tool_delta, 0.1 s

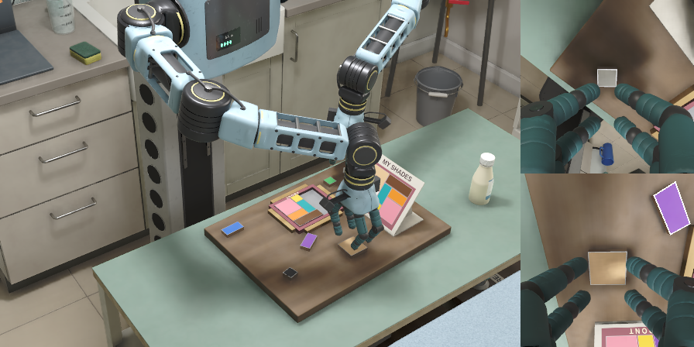R 197 1088 1230, 0 100 0, -57 0 82, 34, tips 18 -25 131, 19 25 131, -19 25 131, -19 -25 131. L 193 1086 1494, -10 100 1, -17 -1 -99, 12, tips 19 14 131, 19 -14 131, -19 -14 131, -19 15 131. Base. Camera 1154, 0 61 80, 100 0 0

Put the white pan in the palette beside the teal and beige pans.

R499500508500500499500t500500500i500500499m500500500r500500500 L500500500500500500501t500500500i500500500m500500500r500500500 B500500500
